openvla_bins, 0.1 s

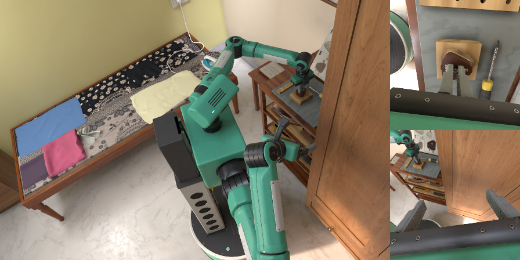R 324 36 953, 69 -16 70, 71 29 -64, 110. L 594 -228 1651, 23 57 79, 90 -43 5, 8. Base. Camera 1391, -23 -58 -78

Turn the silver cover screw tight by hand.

128 128 128 128 128 128 255 128 128 128 138 152 161 0 128 128 128
